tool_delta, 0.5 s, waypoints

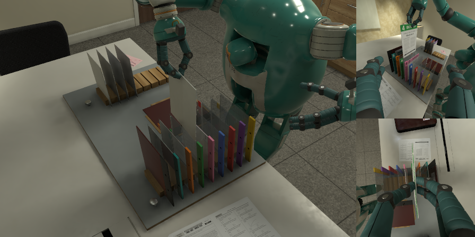R -2 516 759, 20 90 -38, -87 -2 -49, 0, tips 0 -7 144, 12 6 146, -12 6 145. L 312 545 657, -87 27 40, 39 -9 91, 126, tips 0 75 145, 12 -74 147, -12 -74 147. Base. Camera 947, 0 67 74, 100 0 0

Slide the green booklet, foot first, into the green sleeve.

R442494608505508498500t500525484i500477488m500481489 L500500500
